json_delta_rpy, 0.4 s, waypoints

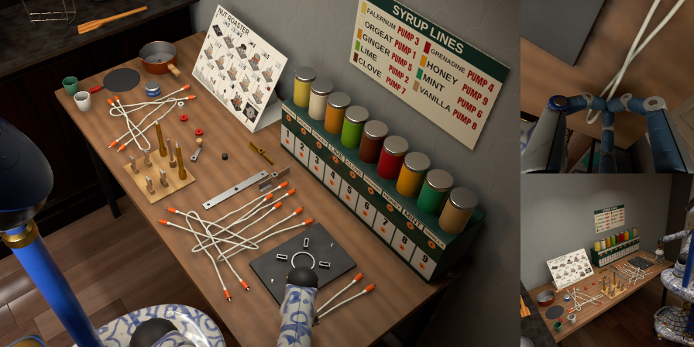R 388 -96 36, -1 1 -100, 2 -100 -1, 2, tips 0 -10 134, 6 6 132, -7 5 133. Base. Camera -20 -502 1324, 38 53 -76, 81 -59 0

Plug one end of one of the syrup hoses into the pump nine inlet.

{"arm": {"position": {"x": -4.4, "y": 0.7, "z": -22.0}, "rotation": {"roll": -0.3, "pitch": -0.4, "yaw": 0.0}, "grip": 0.05, "thumb": {"thumb_x": 0.0, "thumb_y": -4.0, "thumb_z": -1.9}, "index": {"index_x": 5.0, "index_y": 1.0, "index_z": -1.0}, "middle": {"middle_x": -4.0, "middle_y": 1.0, "middle_z": -1.1}}, "base": {"forward": 0.2, "left": -0.6, "turn_left": 0.0}}
